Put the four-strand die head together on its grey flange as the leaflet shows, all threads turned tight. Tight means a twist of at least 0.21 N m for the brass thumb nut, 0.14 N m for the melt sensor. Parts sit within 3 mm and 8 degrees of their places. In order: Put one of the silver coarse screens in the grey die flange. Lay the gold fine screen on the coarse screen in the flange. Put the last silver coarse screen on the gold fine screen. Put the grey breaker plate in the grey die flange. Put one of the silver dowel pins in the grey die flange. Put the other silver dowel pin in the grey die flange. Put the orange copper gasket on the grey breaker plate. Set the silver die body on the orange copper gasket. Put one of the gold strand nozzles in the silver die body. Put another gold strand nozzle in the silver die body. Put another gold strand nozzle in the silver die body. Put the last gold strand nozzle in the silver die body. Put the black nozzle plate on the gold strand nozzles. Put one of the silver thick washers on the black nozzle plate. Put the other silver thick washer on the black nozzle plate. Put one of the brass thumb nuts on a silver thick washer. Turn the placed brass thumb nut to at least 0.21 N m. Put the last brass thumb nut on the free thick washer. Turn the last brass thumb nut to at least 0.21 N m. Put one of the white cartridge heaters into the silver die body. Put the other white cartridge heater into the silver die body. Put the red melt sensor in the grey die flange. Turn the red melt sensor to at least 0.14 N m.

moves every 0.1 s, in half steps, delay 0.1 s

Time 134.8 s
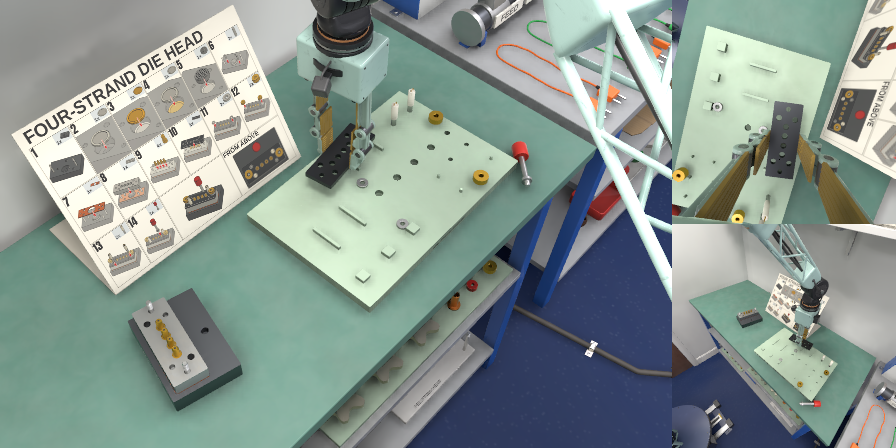C553 R499740473500600502416499554053e543581392

R434482408496466498500
R434484408496464500500
R435482406496466500500
R434484408497466501500
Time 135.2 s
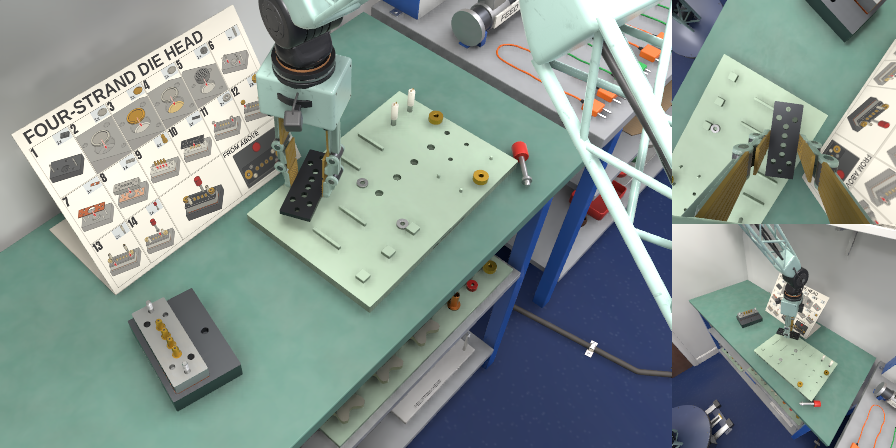C553 R485738454501600501405500531053e534574381

R434482408497466501500
R434484408497466501500
R436484409496466500500
R436484409497466501500
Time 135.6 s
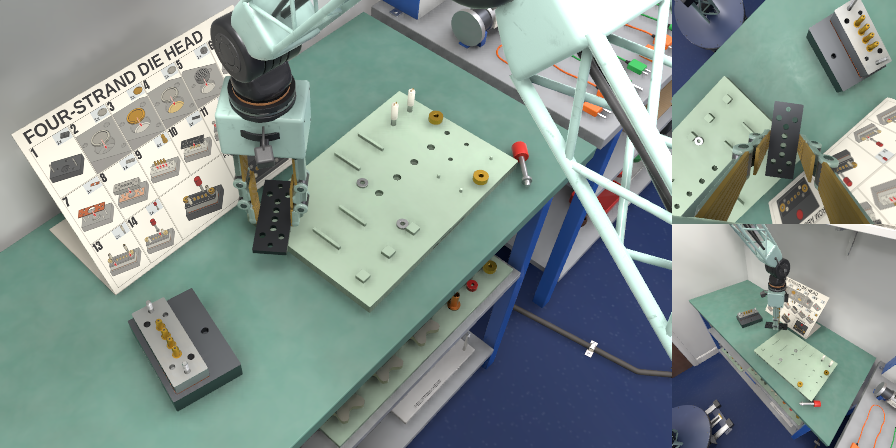C553 R472735435500600501400500507053e526568369

R436484409497466501500
R433482405497466501500
R434482408496466498500
R434484408496466498500
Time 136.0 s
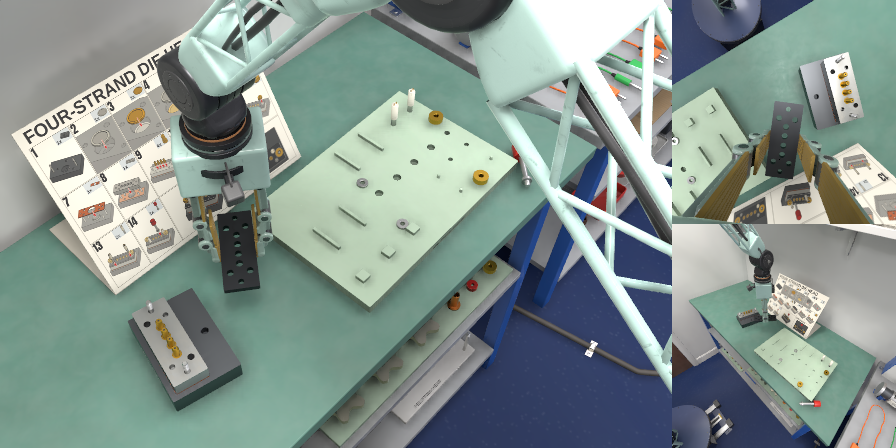C553 R459732416500600501402500482053e518564357

R434486408497466501500
R434484408497466501500
R441488418497468501500
R449494428497474501500
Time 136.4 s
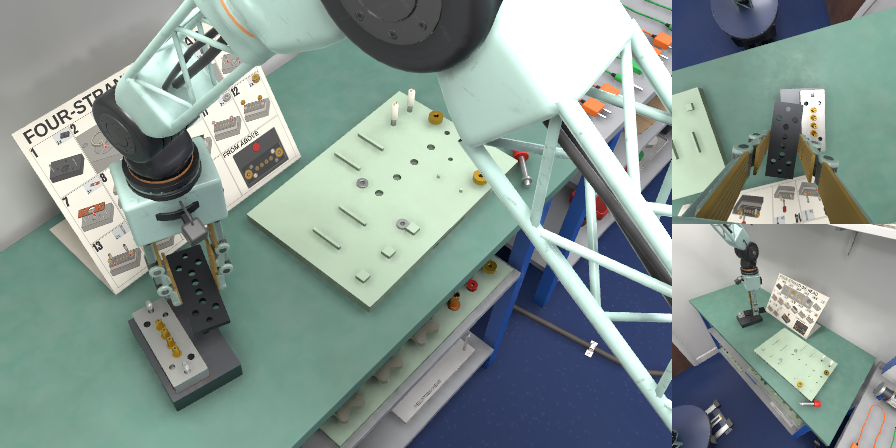C553 R445729397501600501409501458053e511561345

R464504450497482503500
R476508467497490503500
R489510486
R496510494
